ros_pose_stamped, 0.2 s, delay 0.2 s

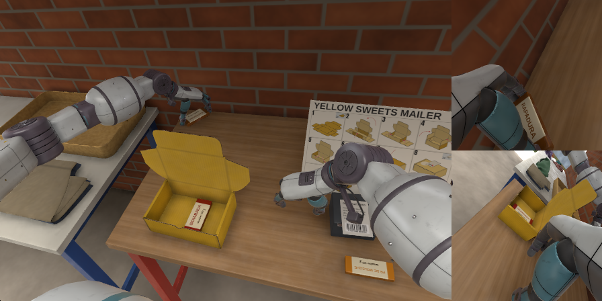R 575 -336 158, 22 0 -98, 1 100 0, 45, tips 22 13 154, 21 103 155, 9 54 93. L 1000 162 70, 8 8 -99, -80 60 -2, 111, tips 22 10 153, 30 -121 155, 6 -121 154. Base. Camera 103 -375 835, 65 31 -69, 31 -94 -12
right_pose: {position: {x: 0.5746, y: -0.3361, z: 0.1575}, orientation: {x: 0.004, y: 0.994, z: 0.001, w: 0.110}}
right_gripper: {position: 0.0448}
right_thumb: {thumb_x: 0.0217, thumb_y: 0.0131, thumb_z: 0.1535}
right_index: {index_x: 0.0214, index_y: 0.1027, index_z: 0.1551}
right_middle: {middle_x: 0.0087, middle_y: 0.0541, middle_z: 0.0932}
left_pose: {position: {x: 1.0003, y: 0.1620, z: 0.0699}, orientation: {x: -0.447, y: 0.893, z: 0.017, w: 0.053}}
left_gripper: {position: 0.1108}
left_thumb: {thumb_x: 0.0215, thumb_y: 0.0098, thumb_z: 0.1530}
left_index: {index_x: 0.0299, index_y: -0.1214, index_z: 0.1549}
left_middle: {middle_x: 0.0059, middle_y: -0.1213, middle_z: 0.1545}
base: {forward: 0.0000, left: 0.0000, turn_left: 0.000}

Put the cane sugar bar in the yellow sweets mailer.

right_pose: {position: {x: 0.5747, y: -0.3361, z: 0.1566}, orientation: {x: 0.004, y: 0.994, z: 0.001, w: 0.109}}
right_thumb: {thumb_x: 0.0217, thumb_y: 0.0130, thumb_z: 0.1535}
right_index: {index_x: 0.0215, index_y: 0.1022, index_z: 0.1550}
right_middle: {middle_x: 0.0087, middle_y: 0.0541, middle_z: 0.0933}
left_pose: {position: {x: 0.9965, y: 0.1622, z: 0.0705}, orientation: {x: -0.447, y: 0.893, z: 0.019, w: 0.051}}
left_gripper: {position: 0.0959}
left_thumb: {thumb_x: 0.0223, thumb_y: -0.0153, thumb_z: 0.1570}
left_index: {index_x: 0.0296, index_y: -0.1043, index_z: 0.1570}
left_middle: {middle_x: 0.0058, middle_y: -0.1140, middle_z: 0.1547}
base: {forward: -0.0001, left: 0.0001, turn_left: 0.000}
